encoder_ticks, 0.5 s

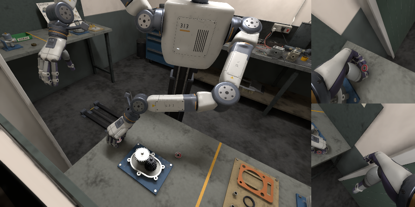R joints 10 138 -44 122 -34 11 156, 389 -489 271, 0 0 -100, 100 0 0, 96, tips 15 -12 123, 21 106 124, 4 106 125, -13 107 122, -28 104 102. L joints 60 -11 -93 69 37 -52 41, 466 -259 15, 0 0 -100, -63 78 0, 24, tips 15 -27 124, 22 -66 125, 4 -66 125, -12 -61 122, -27 -63 109. Torso joints 779. Base. Camera 843 -54 607, -74 -9 -66, -18 98 7
2156,3621,1550,3440,1667,2175,3821,96,15,-12,123,21,106,124,4,106,125,-13,107,122,-28,104,102,2726,1928,989,2838,2472,1455,2517,24,15,-27,124,22,-66,125,4,-66,125,-12,-61,122,-27,-63,109,779,0,0,2048

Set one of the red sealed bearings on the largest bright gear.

2156,3622,1551,3441,1667,2174,3822,96,15,-12,123,21,106,124,4,106,125,-13,107,122,-28,104,102,2750,1957,1014,2894,2483,1412,2530,9,16,-36,122,21,-62,124,4,-63,124,-12,-61,122,-27,-63,109,779,0,0,2048
